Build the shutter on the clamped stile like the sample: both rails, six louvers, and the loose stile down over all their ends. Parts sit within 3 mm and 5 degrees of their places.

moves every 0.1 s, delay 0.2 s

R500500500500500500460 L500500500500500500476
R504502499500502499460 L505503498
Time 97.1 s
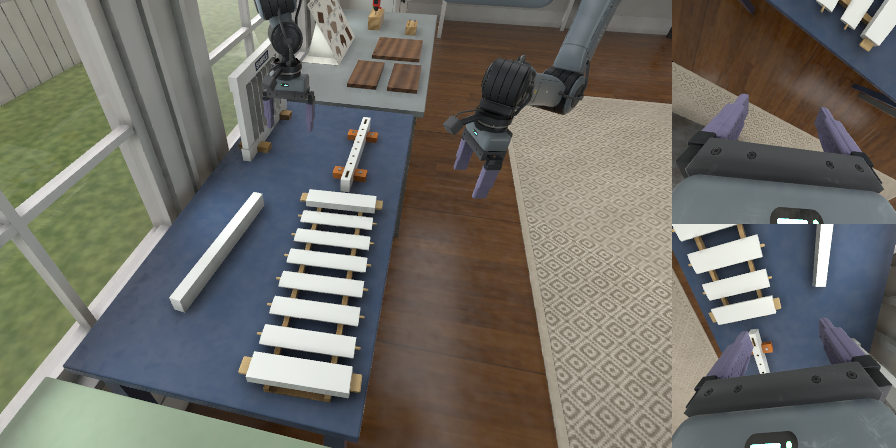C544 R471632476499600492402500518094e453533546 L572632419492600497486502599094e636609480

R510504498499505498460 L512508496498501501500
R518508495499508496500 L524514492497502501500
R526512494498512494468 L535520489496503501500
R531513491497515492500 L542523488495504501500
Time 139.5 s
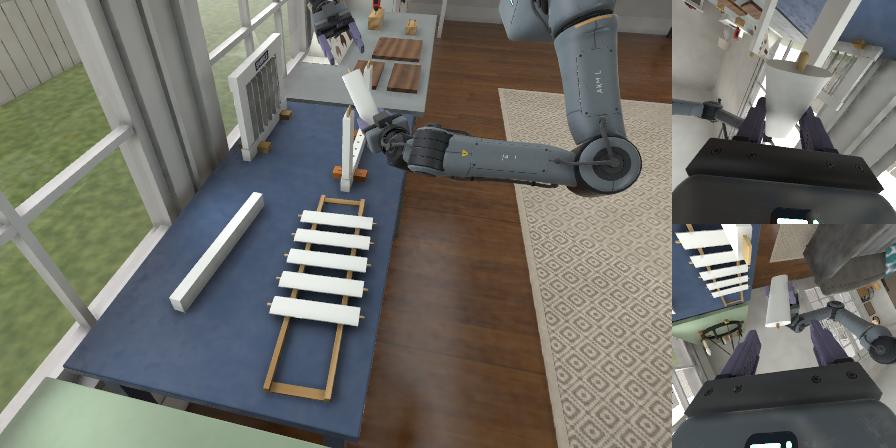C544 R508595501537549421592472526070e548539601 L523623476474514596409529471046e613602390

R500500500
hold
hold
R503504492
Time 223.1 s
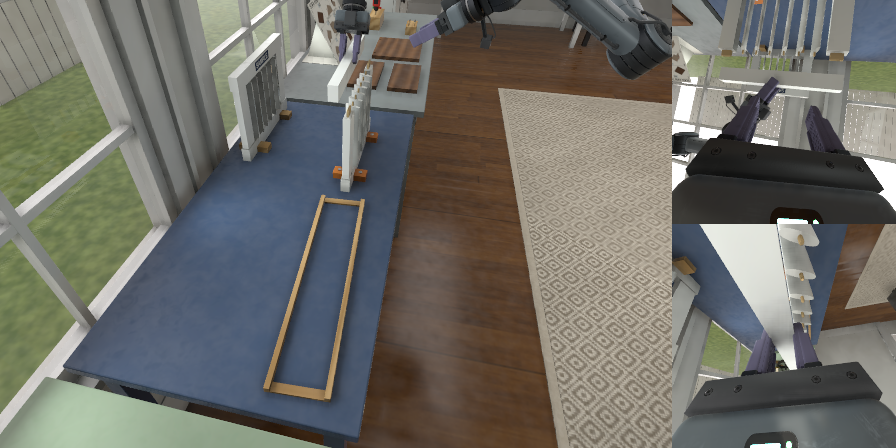C544 R511615539488586450597500478028e509542646 L552587511429558540451500413066e665580469

R520506496
R513510497
R505513499
R500511500
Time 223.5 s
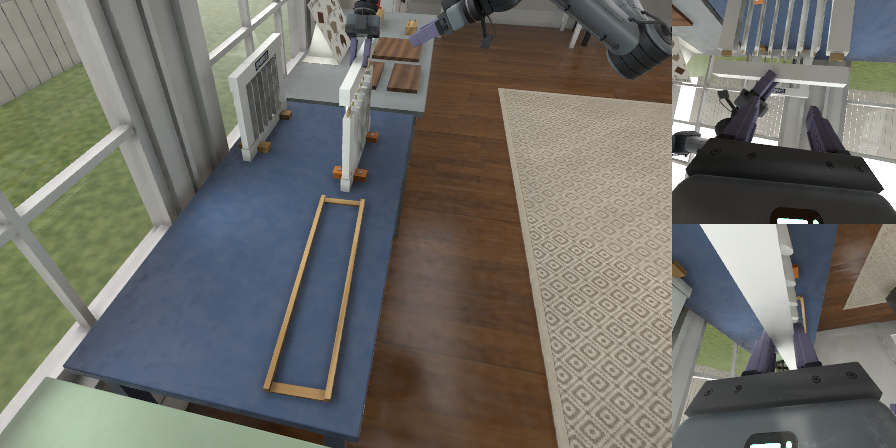C544 R518617537488586450597500478028e509544643 L552587511429558540451500413066e665580469

R500507500
R500506500
R500507500
R499507500
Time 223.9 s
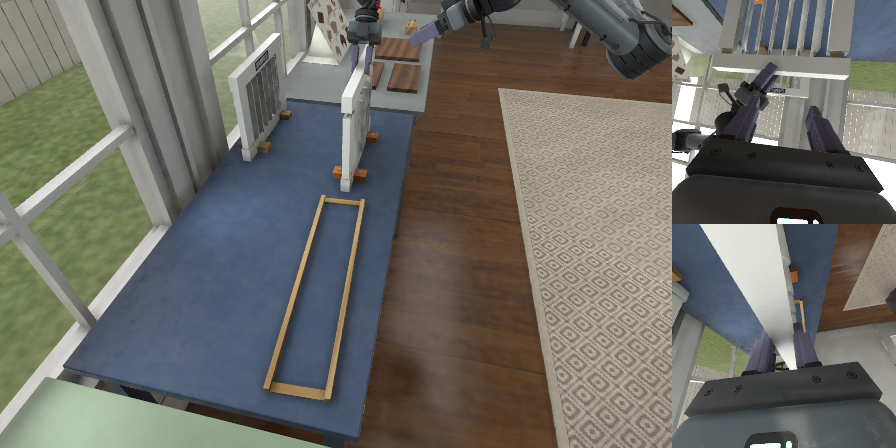C544 R518622537489586450597500478028e509547643 L552587511429558540451500413066e665580469

R499506501
R500507500
R500509500e500501499
hold
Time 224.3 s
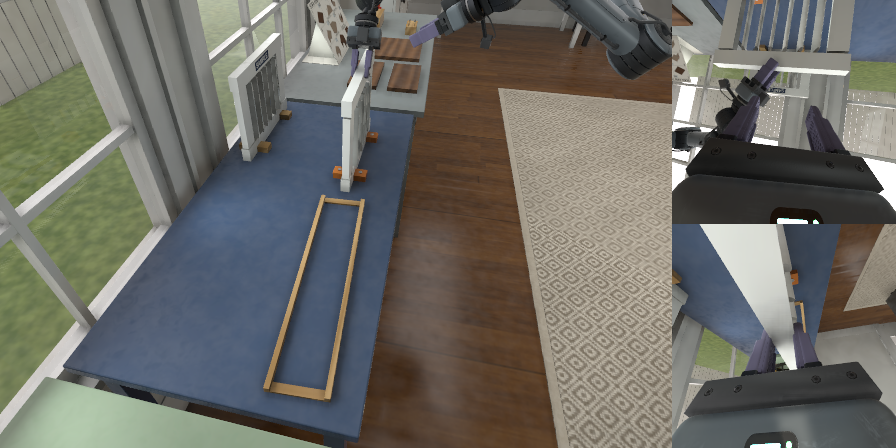C544 R518625537488586450597500478028e510549643 L552587511429558540451500413066e665580469

hold
hold
R500503501501500500537
hold
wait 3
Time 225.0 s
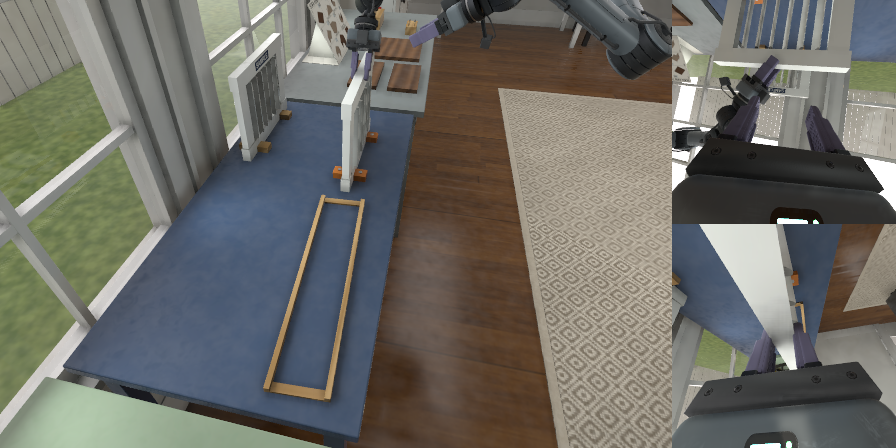C544 R518626537489586450597500478028e510548642 L552587511429558540451500413066e665580469

R501501500
hold
hold
R500499500
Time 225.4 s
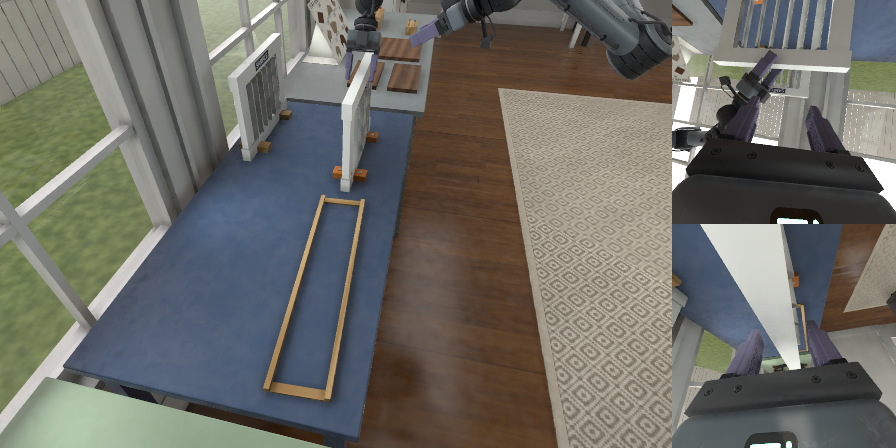C544 R518626537489586450597500478065e510548642 L552587511429558540451500413066e665580469

R501493503
R502486508
R505478515
R510471520
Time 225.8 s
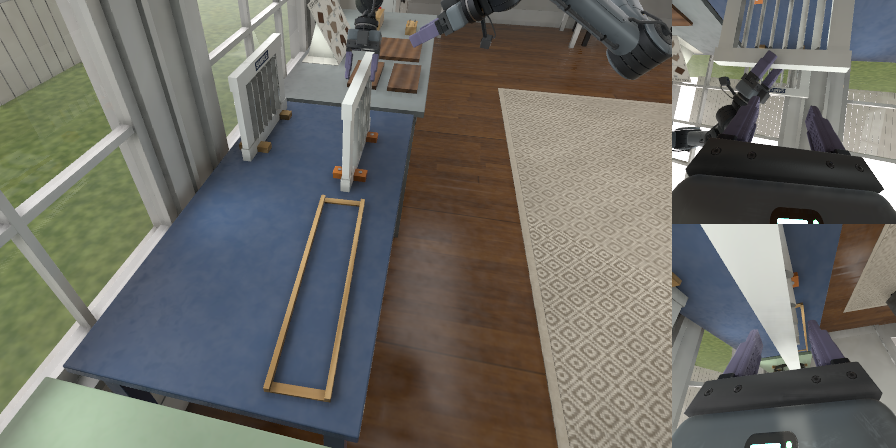C544 R519624538489586450597500478065e509547644 L552587510429558540451500413066e665580469

R517470522
R523472523
R526475522e500483512
R526478520500500500500e501482510 Le500500500
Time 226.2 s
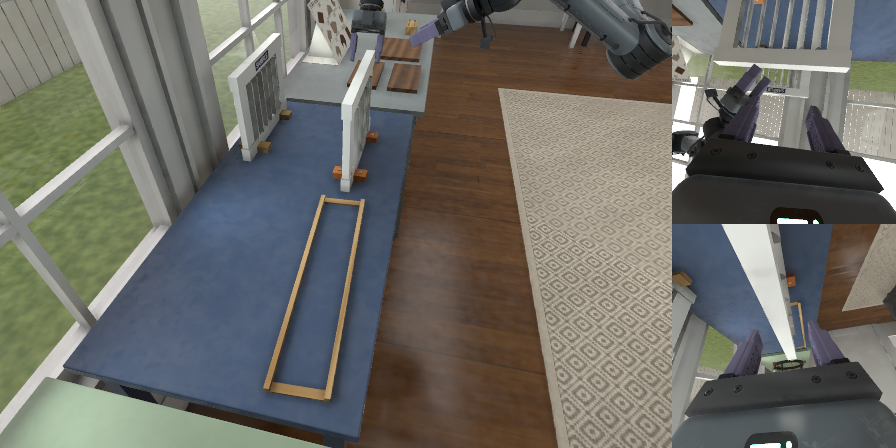C544 R526611548489586450597500478065e509541651 L552587511429558540451500413066e665580469

R520483515
R514491512
R507494505
hold
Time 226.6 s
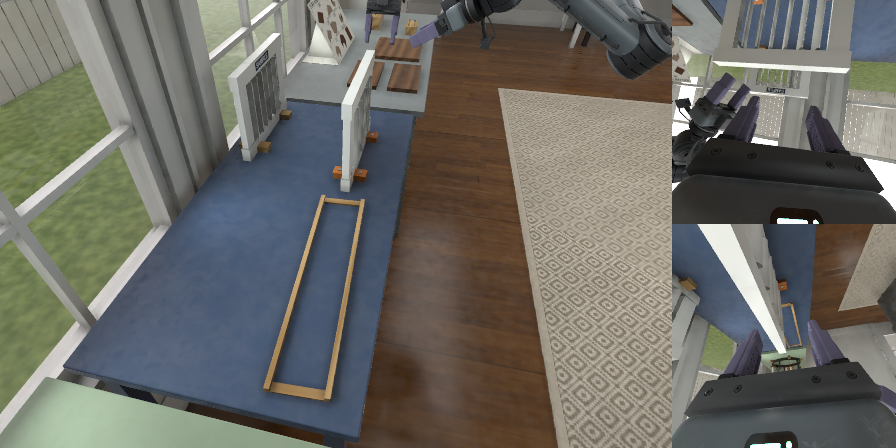C544 R534604555488586450597500477065e509535655 L552588511429558540451500413066e665580469

hold
hold
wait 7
R500499500
hold
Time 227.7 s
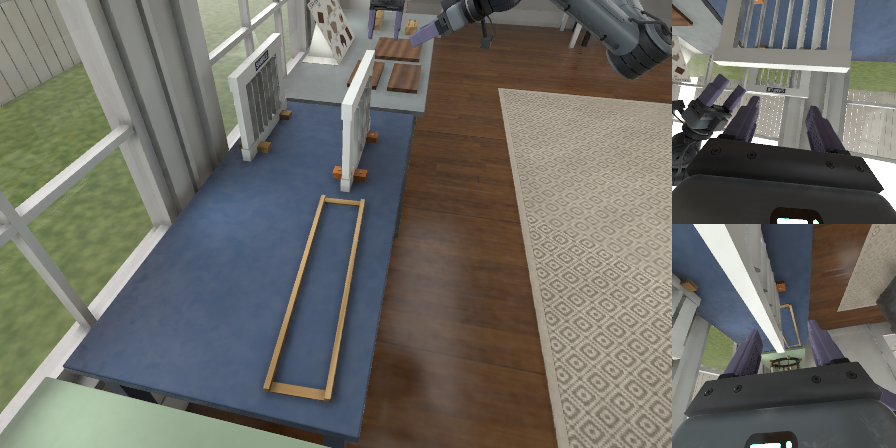C544 R535603555489586450597500478065e509535655 L552587511429558540451500413066e665580469

hold
hold
hold
hold
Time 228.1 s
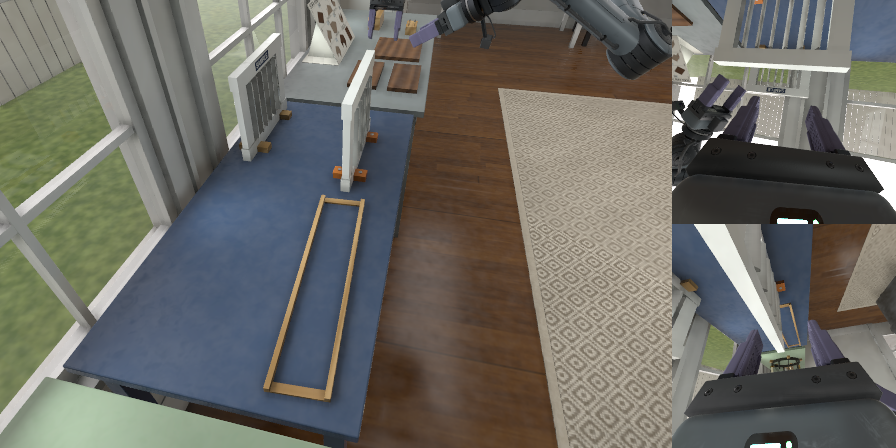C544 R535603555489586450597500478065e509534655 L552587511429558540451500413066e665580469

done
